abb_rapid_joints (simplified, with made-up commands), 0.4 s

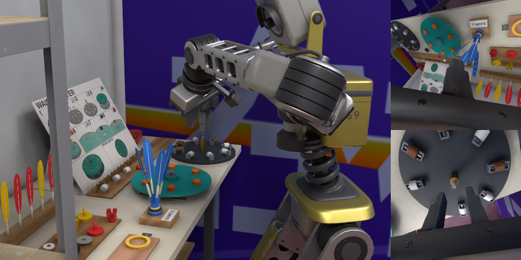R joints 69 121 -87 119 -88 72 33, 197 -515 102, 0 0 -100, -57 -82 0, 31. L joints 128 63 -105 132 -54 59 -164, 310 99 291, 6 -57 -82, 77 55 -33, 0. Torso joints 395. Base. Camera 416 1164 582, -10 -95 -28, -99 11 1
T_ROB_R: MoveAbsJ [69.5,120.9,-86.7,119.4,-87.7,72.3,33.3], v10, fine, tool0;
T_ROB_R: g_MoveTo 31.4;
T_ROB_L: MoveAbsJ [128.3,62.7,-105.2,132.5,-53.9,59.3,-163.8], v10, fine, tool0;
T_ROB_L: g_MoveTo 0.0;
Set_torso [394.9];
Set_base [0.0,0.0,0.0];

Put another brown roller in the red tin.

T_ROB_R: MoveAbsJ [70.7,104.5,-88.3,98.5,-87.5,72.4,28.7], v300, fine, tool0;
T_ROB_R: g_MoveTo 34.4;
T_ROB_L: MoveAbsJ [128.1,62.9,-105.4,132.8,-54.3,59.0,-163.9], v10, fine, tool0;
Set_torso [397.8];
